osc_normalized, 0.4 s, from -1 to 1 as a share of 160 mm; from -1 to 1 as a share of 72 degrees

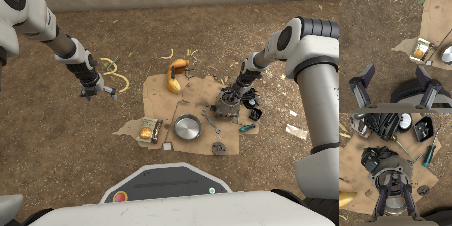R 607 -379 148, 0 0 -100, -91 -42 0, 18. L 563 248 271, 0 0 -100, 0 -100 0, 96. Camera 120 -6 900, 49 -4 -87, -8 -100 0

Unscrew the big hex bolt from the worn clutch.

[0.036, 0.002, 0.004, 0.002, 0.000, -0.602, 0.38, 0.001, -0.003, 0.000, 0.000, 0.000, 0.000, -1.00]
